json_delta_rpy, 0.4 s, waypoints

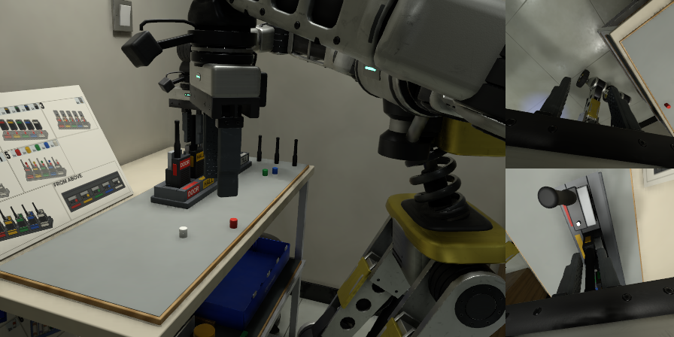R 464 -232 954, 0 0 -100, 91 -41 0, 23. L 350 335 1039, 0 0 -100, 33 -94 0, 54. Base. Camera 312 781 1180, 0 -96 -28, -100 -2 4

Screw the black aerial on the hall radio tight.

{"right": {"position": {"x": -1.7, "y": 0.0, "z": 0.5}, "rotation": {"roll": 0.0, "pitch": -0.1, "yaw": 55.6}}, "left": {"position": {"x": 0.0, "y": 0.1, "z": -0.1}}}
